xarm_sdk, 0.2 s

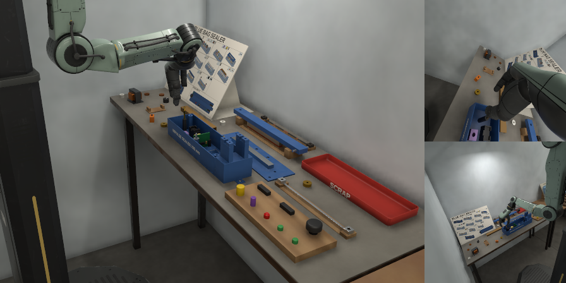R 419 118 134, 1 4 -100, 33 94 4, 28, tips 19 24 149, 19 88 150, 8 52 90, -13 48 80. Base. Camera -305 -1154 671, 51 74 -43, 83 -56 2
arm.set_servo_cartesian([418.8, 117.6, 133.9, 177.6, 0.0, 160.5])
arm.set_gripper_position(204)
arm.move_thumb(19.3, 23.5, 148.7)
arm.move_index(19.5, 88.1, 149.7)
arm.move_middle(7.9, 52.4, 89.6)
arm.move_ring(-13.3, 48.3, 79.5)
base.move(0.0, 0.0, 0.0)

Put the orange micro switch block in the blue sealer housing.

arm.set_servo_cartesian([418.0, 149.3, 123.3, 177.6, 0.2, 158.0])
arm.set_gripper_position(188)
arm.move_thumb(19.4, 24.6, 148.7)
arm.move_index(19.4, 85.8, 149.7)
arm.move_middle(7.8, 52.5, 89.7)
arm.move_ring(-13.3, 48.7, 78.9)
